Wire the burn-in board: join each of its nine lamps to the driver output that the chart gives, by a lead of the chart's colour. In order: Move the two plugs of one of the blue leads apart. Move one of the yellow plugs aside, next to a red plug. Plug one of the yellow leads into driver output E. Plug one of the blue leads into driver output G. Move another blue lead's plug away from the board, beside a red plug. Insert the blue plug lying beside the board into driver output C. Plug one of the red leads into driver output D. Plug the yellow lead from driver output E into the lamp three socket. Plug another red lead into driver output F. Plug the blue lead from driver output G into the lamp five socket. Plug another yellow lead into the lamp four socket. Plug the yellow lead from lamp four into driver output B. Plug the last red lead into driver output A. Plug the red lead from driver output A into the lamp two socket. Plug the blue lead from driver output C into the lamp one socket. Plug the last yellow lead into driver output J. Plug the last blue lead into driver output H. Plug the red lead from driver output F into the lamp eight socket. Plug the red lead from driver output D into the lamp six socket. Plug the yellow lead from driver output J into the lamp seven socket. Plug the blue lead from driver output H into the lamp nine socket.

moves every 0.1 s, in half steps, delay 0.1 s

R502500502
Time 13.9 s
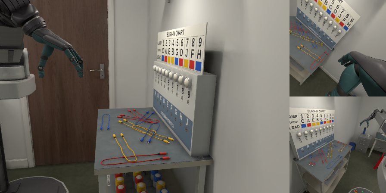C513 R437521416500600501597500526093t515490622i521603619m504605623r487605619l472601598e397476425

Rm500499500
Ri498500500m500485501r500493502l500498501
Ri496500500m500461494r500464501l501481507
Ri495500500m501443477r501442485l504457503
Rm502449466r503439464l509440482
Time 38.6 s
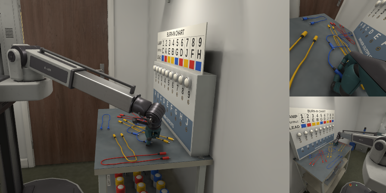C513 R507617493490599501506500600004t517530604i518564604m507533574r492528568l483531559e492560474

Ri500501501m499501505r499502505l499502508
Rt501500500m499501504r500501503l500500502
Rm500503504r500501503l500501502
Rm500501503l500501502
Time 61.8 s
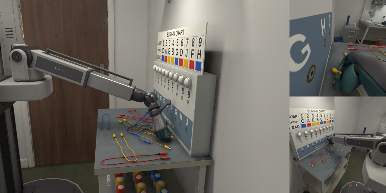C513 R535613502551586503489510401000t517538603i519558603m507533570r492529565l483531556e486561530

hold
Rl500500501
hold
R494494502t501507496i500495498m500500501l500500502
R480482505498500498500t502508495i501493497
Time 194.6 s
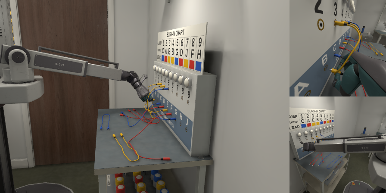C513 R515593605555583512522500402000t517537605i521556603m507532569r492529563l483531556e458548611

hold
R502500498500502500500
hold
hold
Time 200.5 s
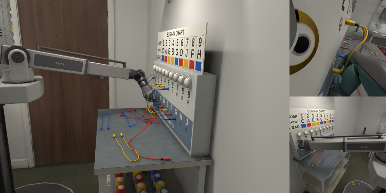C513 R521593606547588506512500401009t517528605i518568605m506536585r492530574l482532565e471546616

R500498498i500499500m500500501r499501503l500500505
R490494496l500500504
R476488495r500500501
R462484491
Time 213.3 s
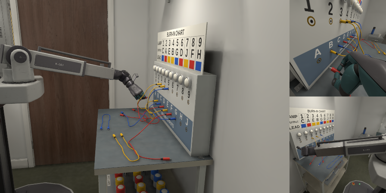C513 R502593622552583519535500406000t519538604i519557603m507533570r492529564l483530556e446547621

R544500509500514500500t503518486i503487492
R526500503t502514489i502491495
R510500500t502510492i501495497r500500498l501501500
hold
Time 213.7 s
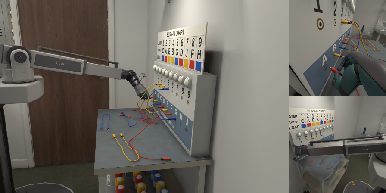C513 R511593623555583512522500402000t519538604i520557603m507533570r492529564l483530556e456548628

Ri499493496r500500499
Rt501509494l501500501
hold
R502500498500500502500
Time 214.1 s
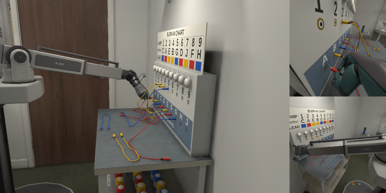C513 R511593623555583512522500402000t520538604i519558604m507533570r492529563l483531556e456548627

R504500500498498512500
R506500500495498522500t501510493i501494497
R508500500493496526500
R510500500495496526500
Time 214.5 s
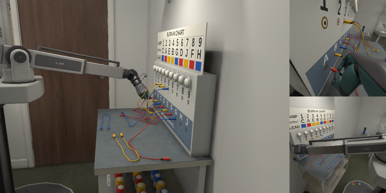C513 R511593623548587511523500403000t520538604i519558604m507533570r492529563l483531556e459546628

R506500500497498516500
hold
hold
hold
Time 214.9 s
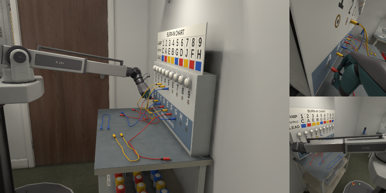C513 R512593624537592509524500403000t520538604i519558604m507533570r492529563l483531556e464544629

R504500500
R506500500
R506500500
R506500500
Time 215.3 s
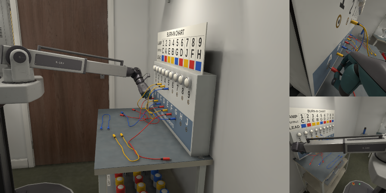C513 R512594624537592509524500403000t520538604i519558604m507533570r492529563l483531556e465544629

R506500500
R506500500
R506498500
R508498500
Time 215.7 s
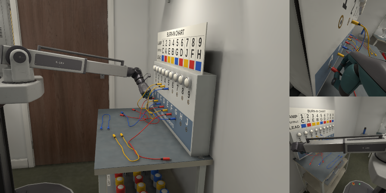C513 R513594624537592509524500403000t520538604i519558604m507533570r492529563l483531556e466544630

Rt502512492i502492496
Rt502514490i502490495
Rt502515488i502488493
Rt502517487i502486491
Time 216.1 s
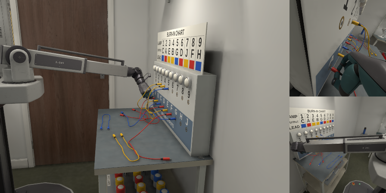C513 R514593624537592509524500403000t519538604i520558604m507533570r492529563l483531556e466544630

Rt503520484i503483488
Rt503521482i503481486
R504498502t504522482
Ri504482487
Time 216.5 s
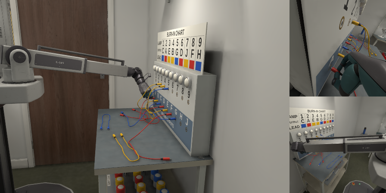C513 R514593624537592509524500403000t519538604i519558604m507533570r492529563l483531556e466544630

hold
R506498500
R506496502
R510498502
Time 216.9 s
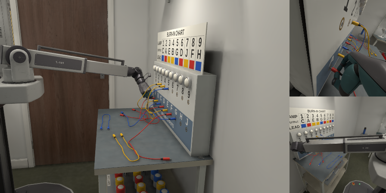C513 R514593624537592509524500403000t519538604i519557604m507533570r492529563l483531556e466543630

R512500502
R514500502t503523480
R514502502
R516502501
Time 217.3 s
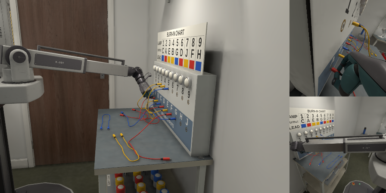C513 R515592625537592509524500403000t519539605i519557603m507533570r492529563l483531556e467543630

R516504501
hold
hold
R508502502
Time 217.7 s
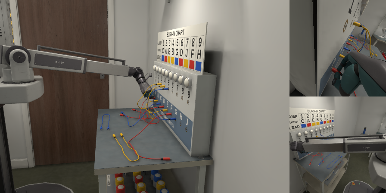C513 R516593625537592509524500403000t518539605i519557603m507533570r492529563l483531556e468543631

hold
R508502502
R508500502
hold
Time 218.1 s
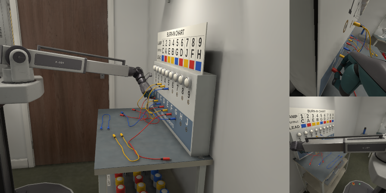C513 R516593625537592509524500403000t518539605i519557603m507533570r492529563l483531556e468543631

R508498502
hold
Rt505523479i504482489
hold
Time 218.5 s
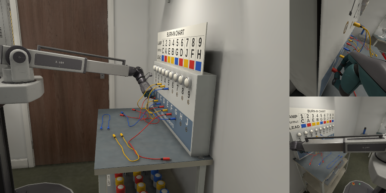C513 R516592625537592509524500403000t519539605i519558604m507533570r492529563l483531556e468543631

hold
R504500500t502513491i502491495
R500500500t500500499i500500499r500500501l500500501
Rt500499500i500501500r500500501l501500500
Rr500500499l501500500
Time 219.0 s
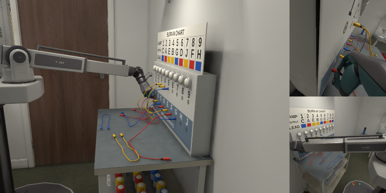C513 R516592625537592509524500403000t519539605i519558604m507533570r492529564l483531556e468543631

Rt500498500i500501500r500500499l500500499
Rt500498500
Rt500495500i499505501m500500501r500500501l500500501
Rt499492501i498508501m500502505r499501507l500500506
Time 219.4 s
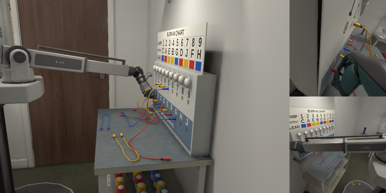C513 R516592625537592509524500403000t519537604i519560604m507533570r492529564l482531556e468543631

Ri498508501m500501510r499500506l500500510
Rt499496500i499503500m499502512r500499507l500500506
R498496496t499499499m500501507r500501507l500501507
R490480494500496502500i500499500m500502504r500502505l500501506
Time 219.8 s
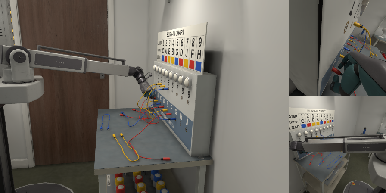C513 R516592625537592509524500403007t518529605i517568605m507534579r492529571l482531563e468543631

R478466495500490500500i500499500m500501503r499502505l500502506
R458466495500472500500m500501503r499501502l500501502
R444476498500452500500m500501503r500501501l500501502
R436494500500438498500m500501503
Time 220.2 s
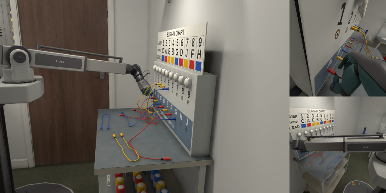C513 R511587624536593513534500406007t517529604i518567605m507535584r491531578l482532569e461538627

R436510502502430498500
R436518504502428498500
R438522504500426500500
R442524504500426500500
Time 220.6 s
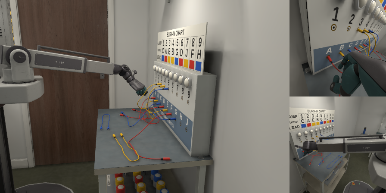C513 R497588626526592528574500433007t517529604i518567605m507536587r492532578l482532570e442538612

R446526504502426500500
R452528502502426500500
R456528501502426500500
R468530499504426500500
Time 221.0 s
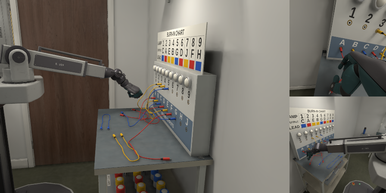C513 R484593627508592538598499480007t517529604i518567605m507536587r492532578l482532570e433543596

R482528497504426500500
R502528492504426504500
R518530489506428506500
R528540487508436506500
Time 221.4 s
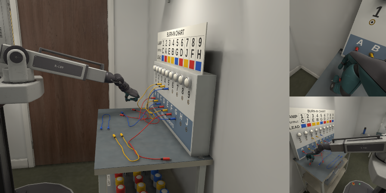C513 R478599627487592537594499533007t517529604i518567605m507536587r492532578l482532570e439548584

R528550487506448506500
R520552491504468504500
R512544496502484502500
R504528498
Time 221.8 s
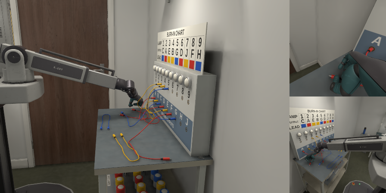C513 R482608625472590533576500565007t517529604i518567605m507536587r492532578l482532570e456557578

hold
hold
hold
hold
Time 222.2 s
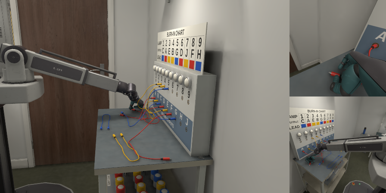C513 R483612625470590533574500567007t517529604i518567605m507536587r492532578l482532570e457560578

R502502500
R504510500
R504522500t500501500i500499500
R504528500t500502499i500497499m500500499
R502526500t500501500i500499500m499500500
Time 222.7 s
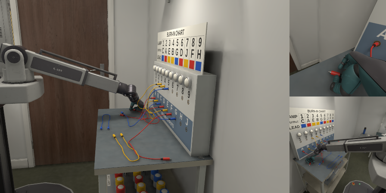C513 R483615625470590533574500567007t517530604i518566605m507536587r492532578l482532570e458562578

R500520500t500501499i500498499
R500520498t500507498i501493498m500499498r500499497l501499499
R500516498t501514495i502486494m501498496r500499496l501499496
R500512498t502520491i504481489r500499496l502499496
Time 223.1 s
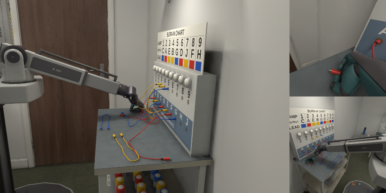C513 R483617625471590533574500567003t519532602i519563603m506536585r492531577l482532569e458565578

Rt501517493i503487492m500498496r500499496l502499496
R502510502t500513496i502492497m500498496r500499496l502500496
Rt498509498i500498501m500498496r500499496l501499496
Rt498503500i499501503m500499496r500499496l501499496
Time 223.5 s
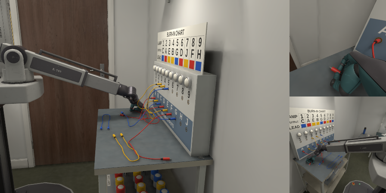C513 R483617624470590533574500567000t520536602i521557601m507533580r492530572l484531563e458565578

Rt497498501i497505503m500499496r500499496l500499496
Rt497497502i499503502m500500497r500499496l500501499
Rm500501501r500501499l500501503
R500512502m500502504r499501503l500501506
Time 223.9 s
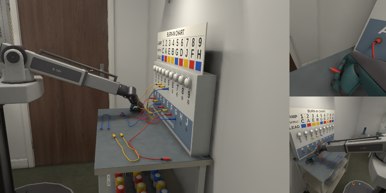C513 R483617625471590533574500567000t520535602i519558602m507532576r492529568l483530560e458565578

Rt498499502i500502502m500502506r499501505l500501507
Rt498502501i500499501r500500503l500501505
Rt498505500i500497499m500500499r500500497l500501500
Rt498506499i500495498m500499496r500499496l501500497
Rt498506499i501493498r500499496l501500496
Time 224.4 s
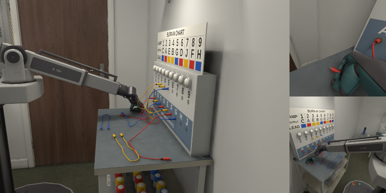C513 R483617625471590533574500567000t520536602i519559602m507534581r492530574l483531565e458565578

Rt498506499m500499496r500499496l501500496
Rt499507498i501494498m500499496r500499496l501500496
hold
Rm500499496r500500496l500500498
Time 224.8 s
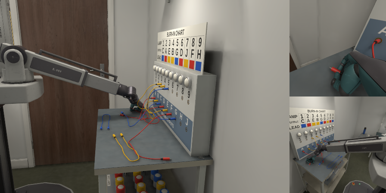C513 R483617625471590533574500567000t520537602i519558602m507533575r492529568l483531559e458565578

R502500500t498508497i501493497m500500496r500500496
R502496502t499509496l500500499
R500492504i501492496m500500497r500500497
R500482502
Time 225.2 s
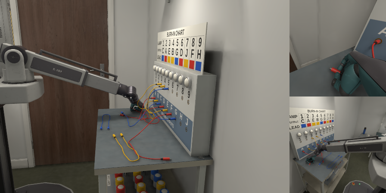C513 R483617625470590533574500567000t519537603i519558603m507533571r492528565l483531557e458564578

R500474500t500506496i501495497
R502480498t500503498i500498499
hold
hold
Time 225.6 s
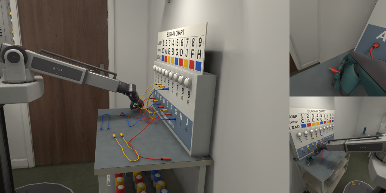C513 R483613625470590533574500567000t518537603i519559603m507532570r492528564l483531557e458561578

Rt500504498i501495498
R500496498t500506497i501494497m500500501
R500478498500502500500t501508496i502492496l501500501
R500456498500506500500t501509495
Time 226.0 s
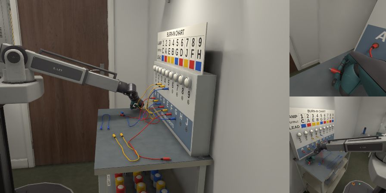C513 R483612625470590533574500567000t518537603i519558604m507532570r492528564l483531557e458560578

R498434494500514502500i501492495
R496422490502526502500t501510495
R493424484504542502500t501511494i501491495
R491436480506554502500t501512493i502490494
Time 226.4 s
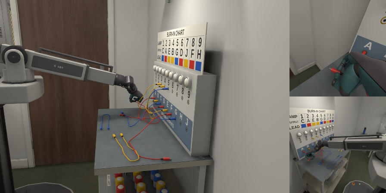C513 R483597624475589537583500555000t518538604i519558603m507532570r492528564l483531557e453549577

R495448478506560502500t501514492i503488493
R503454478506562502500t501516490i503487491m500500499
R511460480506560500500t502517488i503486490
R517462477506560500500t503519486i504485489
